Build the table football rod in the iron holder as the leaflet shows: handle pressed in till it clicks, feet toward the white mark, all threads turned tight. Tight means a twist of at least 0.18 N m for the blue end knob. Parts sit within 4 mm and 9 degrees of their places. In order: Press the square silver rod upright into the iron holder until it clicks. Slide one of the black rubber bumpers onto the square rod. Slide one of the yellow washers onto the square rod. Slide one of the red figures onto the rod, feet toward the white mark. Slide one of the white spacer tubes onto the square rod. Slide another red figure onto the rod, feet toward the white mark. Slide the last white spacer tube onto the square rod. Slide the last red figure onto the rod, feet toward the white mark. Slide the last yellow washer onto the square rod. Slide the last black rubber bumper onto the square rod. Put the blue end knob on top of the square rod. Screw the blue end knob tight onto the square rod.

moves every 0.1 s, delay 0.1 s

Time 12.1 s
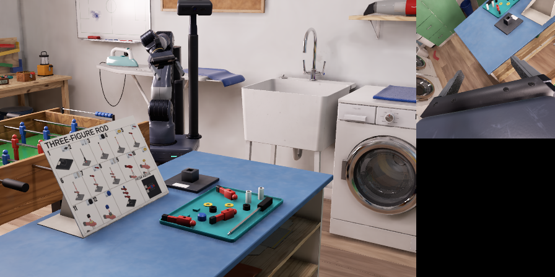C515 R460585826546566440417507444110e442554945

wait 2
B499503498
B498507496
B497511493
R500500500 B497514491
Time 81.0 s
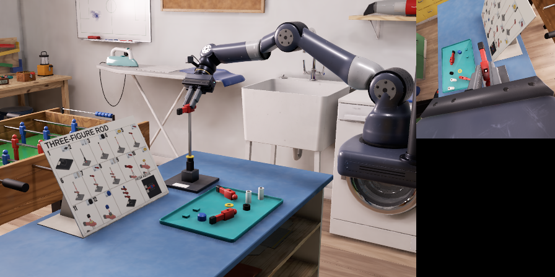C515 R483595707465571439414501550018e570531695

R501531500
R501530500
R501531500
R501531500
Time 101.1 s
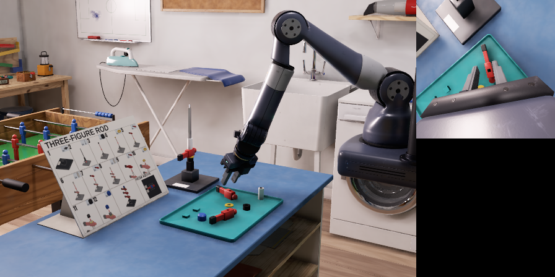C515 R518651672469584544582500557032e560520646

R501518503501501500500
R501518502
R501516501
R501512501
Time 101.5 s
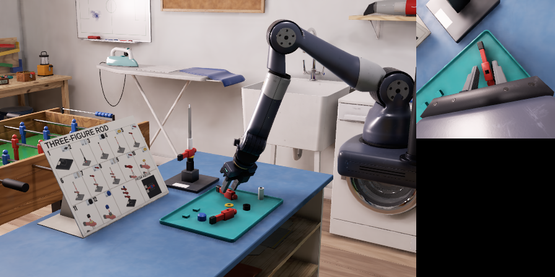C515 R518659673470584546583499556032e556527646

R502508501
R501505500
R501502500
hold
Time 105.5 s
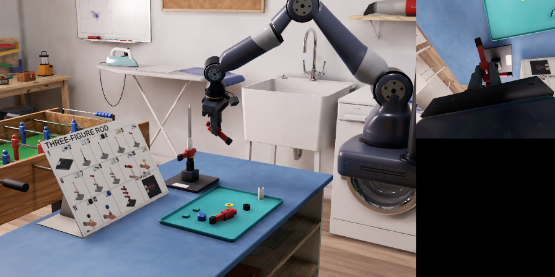C515 R508611691504596526449525417018e572505661

R494485508488529507500
R493485508487529506500
R493485508487529506500
R493485509487529505500
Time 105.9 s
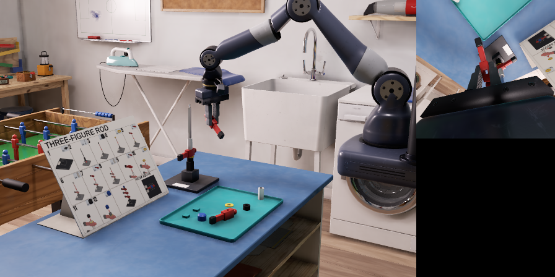C515 R504605695502600508417506445018e574505667

R492485509486528504500
R492485509484528504500
R492485510484527503500
R491484510483527502500
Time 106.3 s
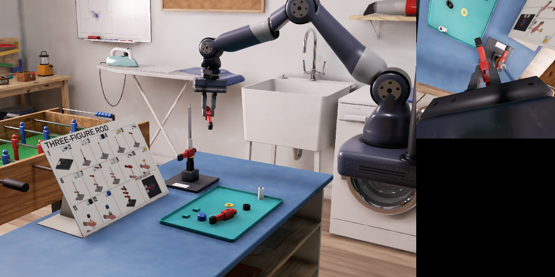C515 R500599698494599487401493486018e575507675

R490484510483525502500
R491485509484522502500
R492486509484519501500
R494489507487515501500
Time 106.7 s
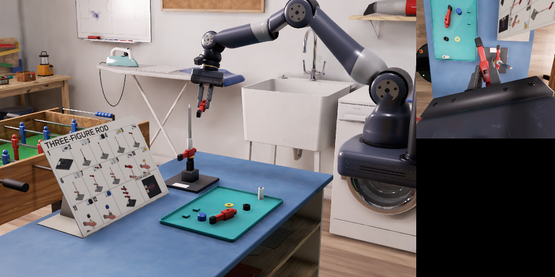C515 R496593703483593467404492526018e575511682

R495492506490511501500
R496491505491510500500
R497493504492508500500
R498495503495506501500
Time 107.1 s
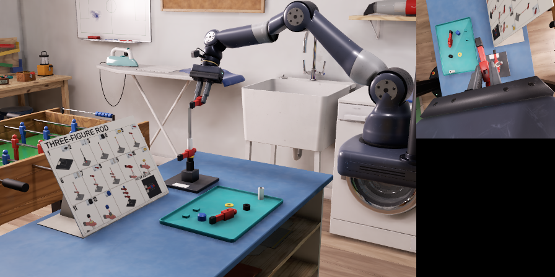C515 R493589705475586456411498545018e576514687

R499497502497503501500
hold
hold
R501499499500500500500
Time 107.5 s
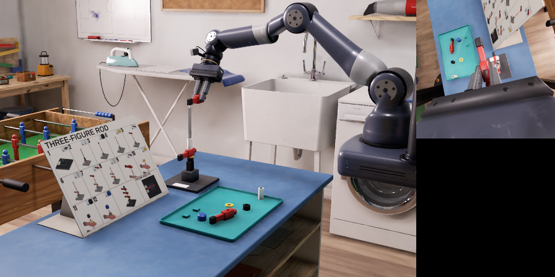C515 R492588707472584453414500550018e576515689

hold
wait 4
R496499501
R490500501
R486501500500500499500
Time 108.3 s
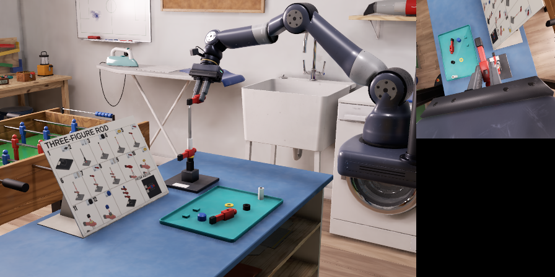C515 R491587707472584453414500550018e575516689

R485500499
R487502500
R491504500499501500500
R495506500
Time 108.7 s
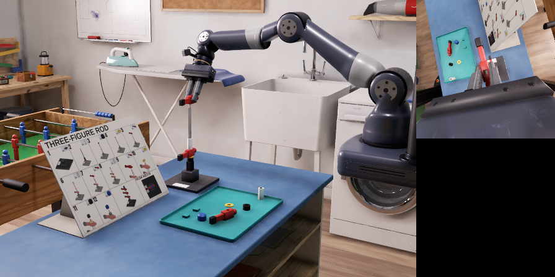C515 R484588707473584453414501550018e571524690

R499506500
R501506500
R502506500
R502506500
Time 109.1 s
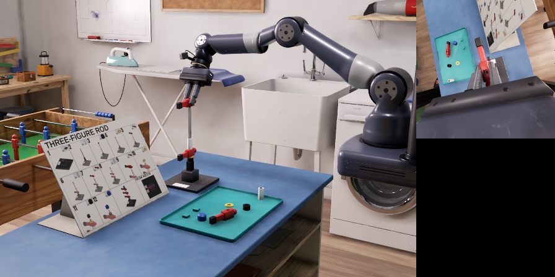C515 R483591707473584452414501551018e569526690

R501504500
R501502500
hold
hold
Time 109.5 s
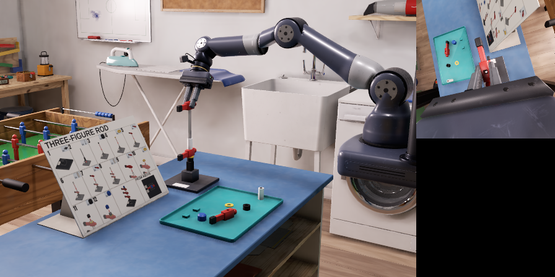C515 R483594707473584452414501551018e569527691

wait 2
R501500500
R501506500
R501514500
R501522499
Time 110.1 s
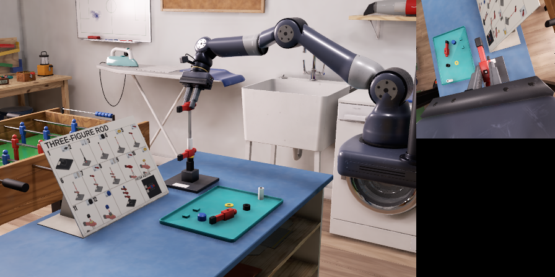C515 R483595707473584452414501551018e569527691

R501526499
R501529500
R501528500
R502528500
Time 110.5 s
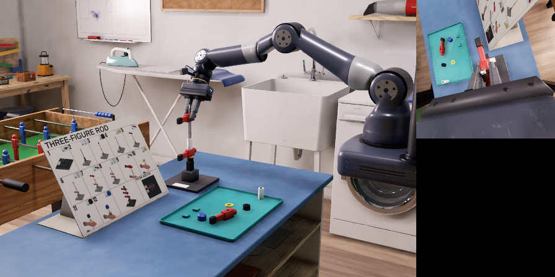C515 R483606707473584452414501551018e567532692

R501525500
R501520500
R501514500
R501509500
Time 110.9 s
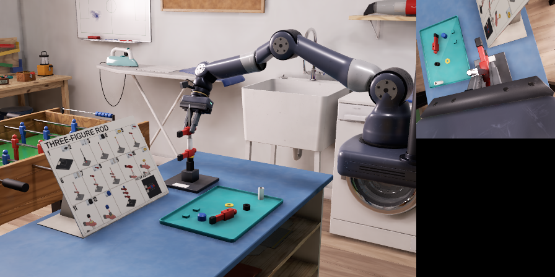C515 R483617707473583452414501551018e566537693

R501506500
hold
hold
R501500499500499500513
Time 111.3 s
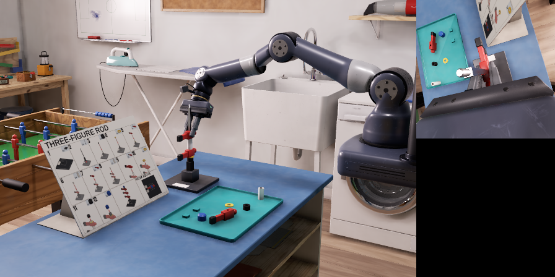C515 R483620707473584452414501551018e565539693

hold
R501499500500500500500
hold
hold
